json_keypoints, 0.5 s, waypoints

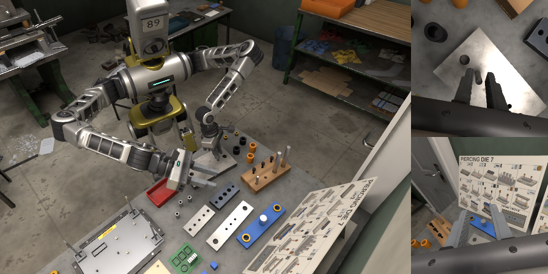R 652 -70 306, 56 76 -33, 80 -60 0, 34. L 416 96 69, 20 16 -97, 61 -79 0, 21. Base. Camera 1025 -283 935, -61 32 -73, 50 87 -3
{"right": {"points": [584.3, -160.6, 345.5, 630.5, -53.9, 305.4, 673.7, -86.1, 305.7]}, "left": {"points": [391.6, 77.4, 184.7, 428.1, 80.3, 68.6, 403.1, 112.4, 68.7]}, "base": [0.0, 0.0, 0.000]}

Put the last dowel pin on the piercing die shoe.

{"right": {"points": [555.4, -28.6, 276.0, 605.8, 61.4, 209.1, 644.3, 23.8, 209.1]}, "left": {"points": [381.8, 107.1, 244.3, 418.7, 103.6, 128.3, 399.4, 140.0, 128.4]}, "base": [0.0, -0.1, 0.000]}
